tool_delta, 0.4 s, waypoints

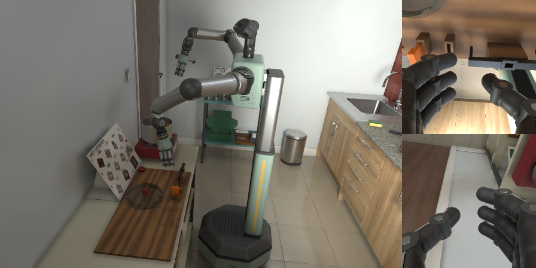R -141 549 2208, -28 96 -4, 12 -1 -99, 19, tips 0 -19 145, 23 17 147, 0 18 147, -23 17 146. L -127 840 1408, 26 96 -6, 14 3 99, 28, tips 0 24 145, 23 -22 146, 0 -22 147, -23 -22 147. Base. Camera 1016, 2 43 90, 100 -5 0

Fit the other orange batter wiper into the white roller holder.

R500501500500500500501t500500500i500500500m500500500r500500500 L477393547498499498501t500500500i500500500m500500500r500499500 B500500500
